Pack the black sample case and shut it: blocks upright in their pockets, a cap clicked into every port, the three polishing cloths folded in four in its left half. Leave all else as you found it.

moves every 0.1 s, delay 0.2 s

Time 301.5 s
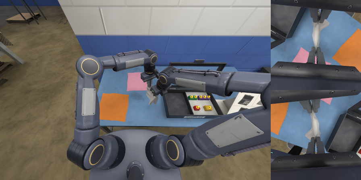C554 R540632334496599516586495550005e580534268 L529633352512599489414505450004e454562320 E500554

R523498500502482497500 L513497491502482498500
R523498500502482497500 L513498491502483498500
R523498501502483498500 L514498492502483498500
R525498503503482498500 L517498493502482498500
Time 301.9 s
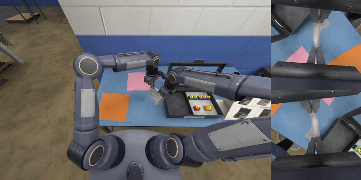C554 R550632334495598517570491571005e581534263 L534632349517598496430509429004e456558317 E500554

R526499504503482498500 L519499493503483498500
R528499505503483498500 L520499493503483498500
R528499506504483498500 L522499494504483498500
R529499506504483498500 L524499495504483498500
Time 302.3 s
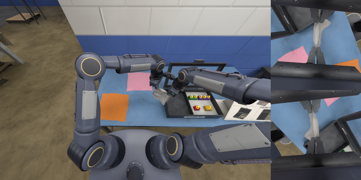C554 R562631336492598520549487586005e582534259 L543631347520598504451514414004e462554313 E500554

R529499507504484498500 L524499496504484498500
R528499508505485498500 L524499497504485498500
R526500510505486498500 L524500500504487499500
R526500511505488498500 L525500503505489499500
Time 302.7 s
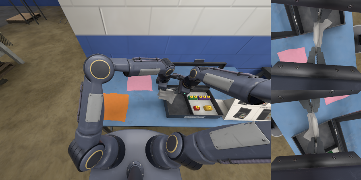C554 R574631340489597523527480594005e582534259 L553632345520597515474520406004e471553309 E500554

R525500512505491499500 L524501506505491499500
R525500513505493499500 L524500507505493499500
R525501513505494499500 L524500508505494499500
R524501513505494499500 L524501508506494499500
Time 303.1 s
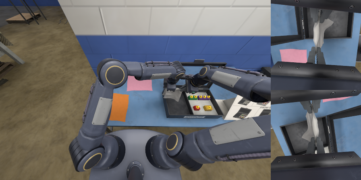C554 R586632345487595529512473595005e585535262 L565632348518595524488526404004e483556306 E500554

R523503514505494499500 L522503509506494499500
R519504514505495499500 L518504510506495499500
R515507514506497499500 L515507512506497500500
R511510514506499500500 L512510513506498500500
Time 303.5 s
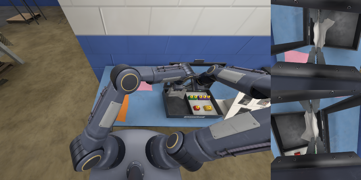C554 R596634352485593534504466594005e588538267 L574634352516593533496534406004e494561304 E500554

R509512514506499500500 L509513514506499500500
R507513514506500499500 L507513514506500499500
R506513513506500499500 L505514513506500499500
R504514511505500500500 L504514511505500500500
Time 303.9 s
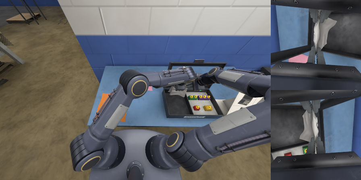C554 R601639358485590542502458591005e592541272 L579639359516590541498542409004e500567304 E500554

R503515508504500500500 L503515508503500500500
R501515505 L501515505502500499500
R500515503 L499516503
R499515502 L499515502
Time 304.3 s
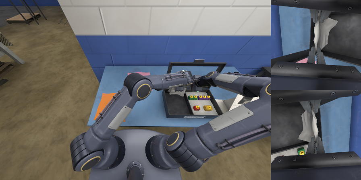C554 R603646362485587546502453588005e597545276 L581646363516588546498546411004e503571305 E500554

R499514501 L499514501
R499512500 L499512500e502509505
R498508500 L499508500
R498505500 L498505500
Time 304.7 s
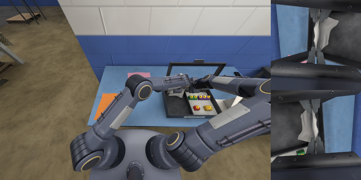C554 R603652364485587546502453588005e599548279 L581652364516587546498547412004e504575306 E500554

R499501499
hold
hold
R499499499
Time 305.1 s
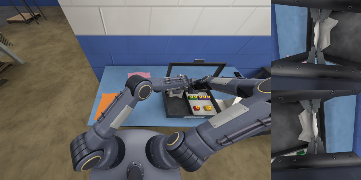C554 R603654364485587546502453588005e600549280 L581654364516587546498547412004e504575306 E500554

hold
hold
hold
hold
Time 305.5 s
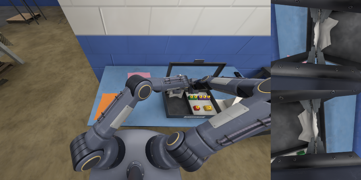C554 R603654364485587546502453588005e600549280 L581654364516587546498547412004e504575306 E500554

hold
R499500499 L498500499
R499502499 L498502499
R499504500 L499504499
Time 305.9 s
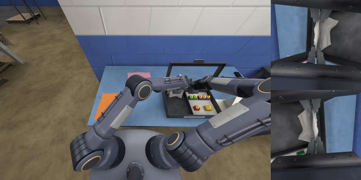C554 R603654364485587546502453588005e600549280 L581654364516587546498547412004e504575307 E500554

R499505499 L499506499
R499506498 L499507498
R499507496 L499506496
R499505493 L499505493
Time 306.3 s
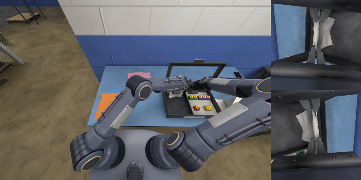C554 R603657364485587546502453588005e601550281 L581657364516587546498547412004e504576307 E500554

R499504491 L498504490
R499502489500500500500 L499502489500500500500
R499502487499500500500 L499502488499500500500
R499502487 L499502487
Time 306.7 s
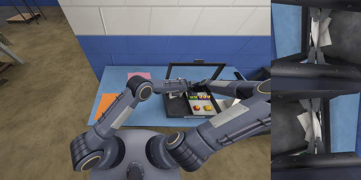C554 R603659360485587546502453588005e602551280 L581659361516587546498547412004e505575305 E500554

R499502488499500500500 L498503487499500500500
R499503488499500500500 L499503488499500500500
R498504488498500500500 L499504488498500500500
R499504488498500500500 L499504488498500500500
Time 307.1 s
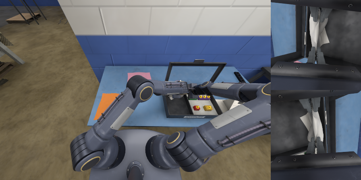C554 R603660355485588545502455589005e602550277 L581661356516588544498545411004e505574304 E500554

R499504489498500500500 L499505488498500500500
R499505489498500500500 L499505488498500500500
R499506489498500500500 L499505489498500500500
R499506489498500500500 L499506489498500500500
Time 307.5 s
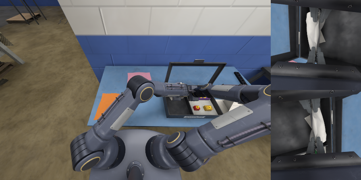C554 R602663351485589542502458591005e603550277 L581663351516590542498542409004e506573303 E500554

R499506489498500500500 L499507489498500500500
R499506489498500500500 L499506489497500500500
R499507489497500500500 L499506489497500500500
R499507489497500500500 L498507490498500500500
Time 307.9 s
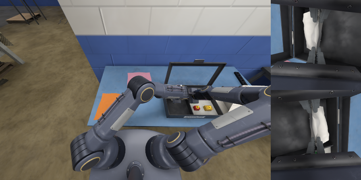C554 R602666347484591539502460592005e603550276 L581666347516591538498539408004e506574303 E500554

R499506490498500500500 L498507490498500500500
R499506489498500500500 L499507489497500500500
R499507489497500500500 L499507489497500500500
R499507490497500500500 L498507490498500500500
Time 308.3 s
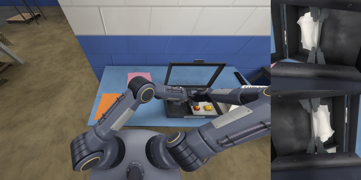C554 R602669342484592536502464593005e604551277 L581669343516592535498536407004e507574303 E500554

R499507490498500500500 L499506490498500500500
R499506490498500499500 L499506490497500500500
R499506490497500499500 L499506490497500500500
R499506490497500500500 L499507490497500499500
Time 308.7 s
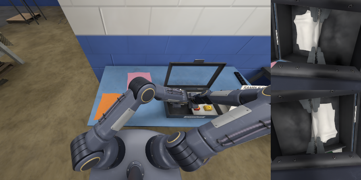C554 R602673338484593532503468595005e604552278 L580673339515594531498532405004e507575303 E500554

R499506490497500500500 L499506490497500499500
R499506489497500500500 L499506490497500500500
R499505490497499500500 L499505490497500500500
R499504490497500500500 L499505490497500500500
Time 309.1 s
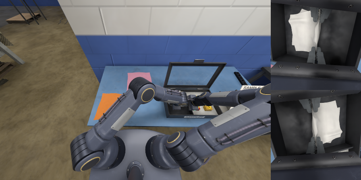C554 R602676334485595528503472596005e604552279 L580676335516595527498528404004e507576304 E500554

R499503491497500500500 L498504490497500500500
R499503491497500500500 L498503490497500500500
R499503491497500500500 L499502490498500500500
R499502491 L499502492498500500500
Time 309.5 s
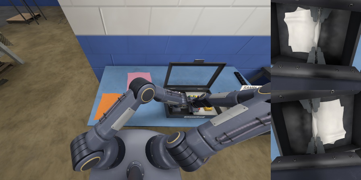C554 R602678331484596524502476597005e604552280 L580678331516596523498523403004e507577304 E500554

R499501492499500500500 L499501493
R499500495499500500500 L499500495499500500500
R499499496 L500499496
hold
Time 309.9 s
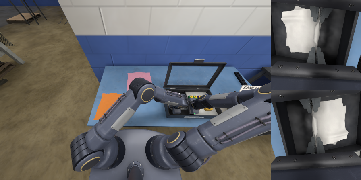C554 R602679328484596521502479598005e604552279 L580679328516597521498521402004e508577304 E500554

hold
hold
R499499499500500499513 L499498499500500500514
R499497499 L499497499
R499496499500500500500 L499496499
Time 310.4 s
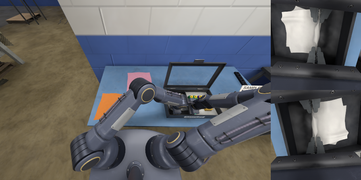C554 R602679327484596521502479598005e604552279 L580679328516597520498521402004e508577304 E500554

R499496499 L499496499
hold
hold
R499498499 L499499498
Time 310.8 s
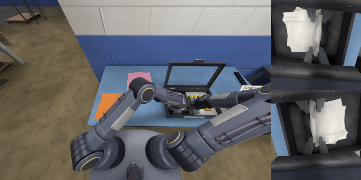C554 R602677327484596521502479598018e603551279 L580677328516597520498521402018e507576304 E500554

R499498497 L499498497
R499498495 L499498495
R500497494 L498497493
R499496493 L498496492
R499494491 L499494491
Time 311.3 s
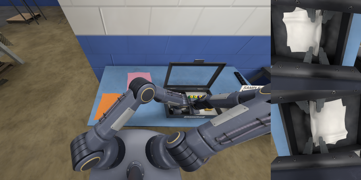C554 R602677326484596521502479598018e603551278 L580677326516597520498521402018e507575303 E500554

R499492492 L499491492
R499489493499499500500 L499488493
R498484496 L499483496499499500500
R499480499499499500500 L498478499498499500500
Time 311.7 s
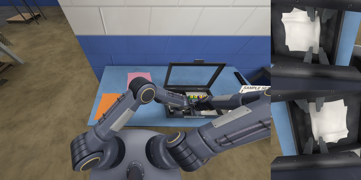C554 R602674323484597521502479598018e601548274 L580674323516597520498521402018e507572301 E500554

R498476500498500500500 L497474501497499500500e488493507
R498472502496500500500 L497472503496500500500
R497471505495500499500 L494472505496500500500
R495472506495500499500 L491472506495500500500
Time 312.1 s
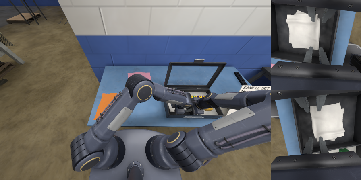C554 R602665323484597518501482598018e595543270 L580665323515597517499518402018e502569304 E500554

R494476505495500499500 L489477505495500501500
R494480505495500499500 L489481505495500501500
R494486504496500499500 L490488504496500501500
R495492503497500500500 L493492502497500500500
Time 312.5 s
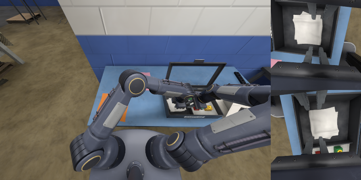C554 R600653326486599510501490600018e591539268 L576653326514599509499510400018e496565307 E500554

R497496501 L496496500
hold
R499499499
hold
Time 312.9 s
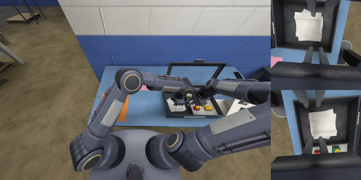C554 R599651327486599507501493600018e590539268 L574651327514599507499507400018e494565308 E500554

R498499499500500500527 L498500499500500500527
R494499499 L493500500
R489499500500500499500 L486499500500500501500
R482499501499500498500 L476499501499500502500
R476499501498500498500 L468499502
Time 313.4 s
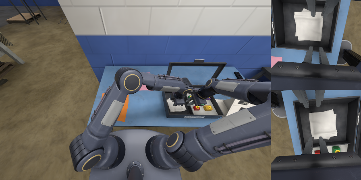C554 R597651327486599507501493600036e589539268 L571651327513599506499507400038e492564308 E500554

R467499502498500498500 L459499502498500502500
R462499503498500498500 L454499502497500503500
R459499502498500497500 L451499503497500503500
R458500502497500497500 L449500503498500503500
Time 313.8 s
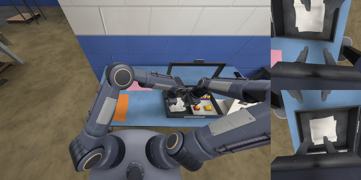C554 R584651328489599504501496600045e587538270 L555651328510599504499504400045e481558310 E500554

R457501503498500498500 L450501502498500502500
R457503503499500498500 L450502503498500502500
R458504502 L452503503499500502500
R457505502499501499500 L451505503
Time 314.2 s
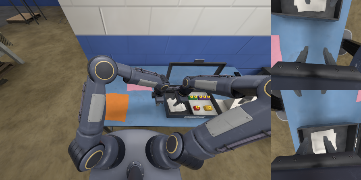C554 R568652330493600501501499600045e584538276 L537652330508600501499501400045e465552311 E500554

R458505501499501499500 L451505502500500502500e466494498
R458505502500501499500 L450506503500501502500
R457506502 L450506503
R457506502500500499500 L451506503500501501500
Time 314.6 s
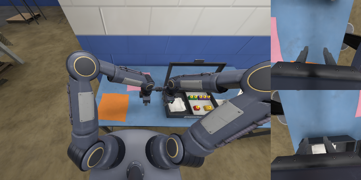C554 R551654331495600500502500600045e579539285 L516654331505600500499500400045e451549309 E500554

R458506502500500499500 L452506502500500502500
R458507502500501499500 L452506502500500502500
R459506502501501499500 L452506503
R459506502 L452506503500501501500
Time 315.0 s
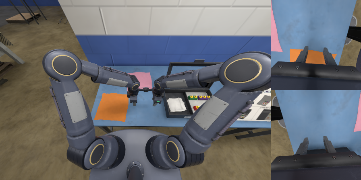C554 R532657332497600500503500600045e570542295 L494657333503600500498500400045e438547305 E500554

R459506502500500499500 L452505503500501502500
R459507502500501499500 L452506503
R460508502500501499500 L453507503500500502500
R460509501 L453507503
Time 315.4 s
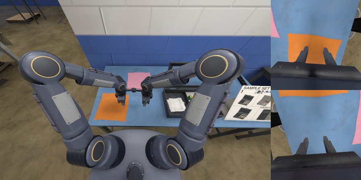C554 R514660333499600500503500600045e557545303 L474660335502600500496500400045e427546300 E500554

R461510501500501500500 L454508503500501501500
R463512501 L455510503
R465513501 L458513503500501501500
R465515501501501500500 L459515504500501501500
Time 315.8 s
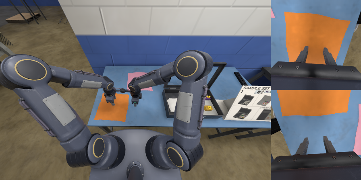C554 R497665335500600500505500600045e543550309 L454664336501600500495500400045e419547296 E500554

R469515501 L462515503
R473515501500501501500 L464515502500501500500
R480515500500501501500 L471516502
R486516500 L478517502501501501500
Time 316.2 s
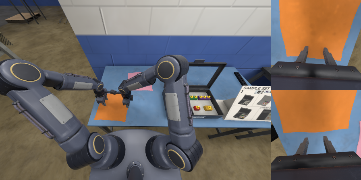C554 R483672335501600500506500600045e531557313 L436670338500600500494500400045e412551295 E500554

R492514500 L487516501
R497511499 L495514500
R500508499 L498510499500500500500
R501505499 L500506499
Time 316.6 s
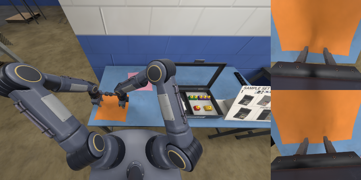C554 R477678336500600500507500600045e526562315 L427678339500600500493500400045e409555298 E500554

R501502499
hold
hold
hold
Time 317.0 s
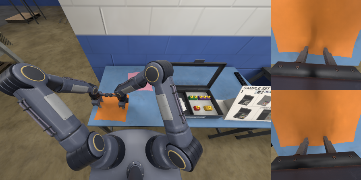C554 R477680336500600500507500600045e525563315 L427680339500600500493500400045e408556300 E500554

hold
R502499499 L502499500
R503499499 L503499500
hold
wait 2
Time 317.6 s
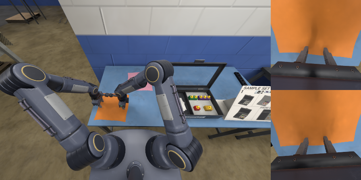C554 R477680336500600500507500600045e525562315 L427680339500600500493500400045e409556300 E500554

R501501499 L501501499
R502503499 L501503499
R502505499 L501505499
R503507499 L500506499
R503506499 L500505499
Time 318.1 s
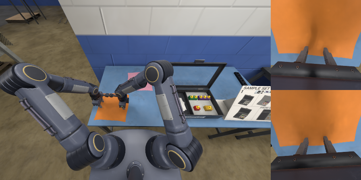C554 R478682336500600500507500600045e525563316 L427682339500600500493500400045e409557301 E500554

R502504499 L501503499
L501501499
L501500499
R501499499
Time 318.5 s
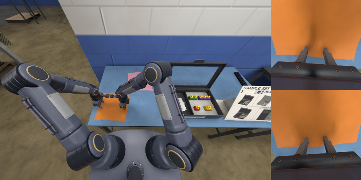C554 R478684336500600500507500600045e524564316 L427684339500600500493500400045e409558302 E500554

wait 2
R501500499 L501500499
R501501499 L501501499
R501502499 L501502499
R501502499 L501502499
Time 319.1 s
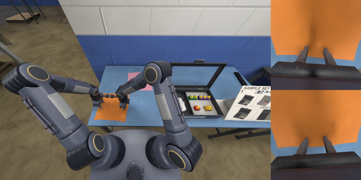C554 R478684335500600500507500600045e524564317 L427684339500600500493500400045e409559303 E500554

R500503499 L501502499
hold
R501503499
R501503499500500500494 L501502499500500500493
